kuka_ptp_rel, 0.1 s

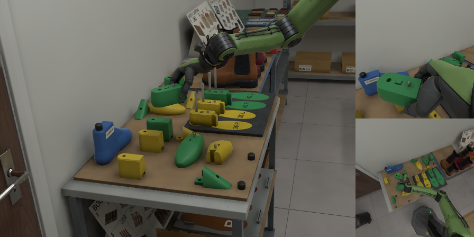R joints 3 42 95 -75 115, 499 -517 219, 55 -5 -83, -13 -99 -3, 50, tips 16 15 125, 24 80 125, 6 79 125, -10 43 56. Torso joints 925. Base. Camera 1270 637 746, -50 -76 -41, -82 58 -7

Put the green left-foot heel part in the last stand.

PTP_REL {A1 0.63, A2 -0.53, A3 -0.89, A4 0.27, A5 -0.65}
GRIP(35.0)
SET_base({forward -0.4, left 0.0, turn_left -0.06})
